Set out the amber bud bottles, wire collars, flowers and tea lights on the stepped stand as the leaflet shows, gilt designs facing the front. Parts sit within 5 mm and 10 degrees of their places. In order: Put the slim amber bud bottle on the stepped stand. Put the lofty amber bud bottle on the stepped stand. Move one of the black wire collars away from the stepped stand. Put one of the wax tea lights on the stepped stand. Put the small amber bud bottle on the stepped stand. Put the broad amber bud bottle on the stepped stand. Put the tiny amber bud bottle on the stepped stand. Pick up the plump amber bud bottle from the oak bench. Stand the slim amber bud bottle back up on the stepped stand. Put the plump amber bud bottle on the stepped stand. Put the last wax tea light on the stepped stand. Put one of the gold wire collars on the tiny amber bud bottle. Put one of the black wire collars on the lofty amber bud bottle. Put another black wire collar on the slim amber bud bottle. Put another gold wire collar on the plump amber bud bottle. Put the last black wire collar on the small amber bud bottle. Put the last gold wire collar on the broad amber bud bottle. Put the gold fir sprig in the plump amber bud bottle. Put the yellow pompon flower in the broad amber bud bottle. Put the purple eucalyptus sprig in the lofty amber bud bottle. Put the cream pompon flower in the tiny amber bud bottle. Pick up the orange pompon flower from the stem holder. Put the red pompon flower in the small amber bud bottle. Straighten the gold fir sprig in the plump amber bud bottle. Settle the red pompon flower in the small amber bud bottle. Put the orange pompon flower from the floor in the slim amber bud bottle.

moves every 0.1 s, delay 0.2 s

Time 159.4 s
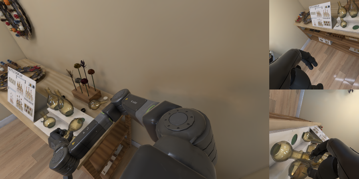C539 R414637323499547588400500498016t515532623i524564625m506564624r490540565l479539559e490594338 L362567208500600501557500418044t515483624i524423625m506424625r490460566l479461559e409548124 E443540

Rt504531485i496481493
Rr500500497l500500498
Rt503529487i498482493m500485493r500501497l500500498
Rt503526489i498483494m500486494l500500498
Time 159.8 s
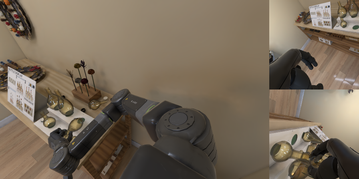C539 R414637323498547588400500498013t516534623i523563625m505563624r490540561l479540555e490594338 L362567208500600501557500418044t515483624i524423625m506424625r490460566l479461559e409548124 E443540

Rt502524490i498485494m501487494r500501498l500501498
Rt502521491i497486495m501489495r500501498l500501498
R502499501t501514495i497490497m501492497
Rt501512497i498492498m500494498l500501499
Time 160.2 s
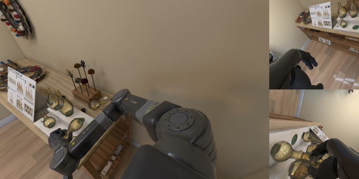C539 R414637323498547588400500498013t515534623i525562625m505563624r490541558l479540553e490594338 L362567208500600501557500418044t515483624i524423625m506424625r490460566l479461559e409548124 E443540

Rr499501499l500501499
Rt502515495m500493497
hold
hold
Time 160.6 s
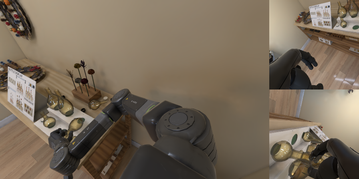C539 R414637323498547588400500498015t514532624i524562625m506563625r490542557l478541551e490594338 L362567208500600501557500418044t515483624i524423625m506424625r490460566l479461559e409548124 E443540

hold
Rt504517494i498490497m499492497r500501500
R501498501499500500500t504518493i498490496m499491496
R502497501t504519493i498489496
R502496502498500500500t503519493
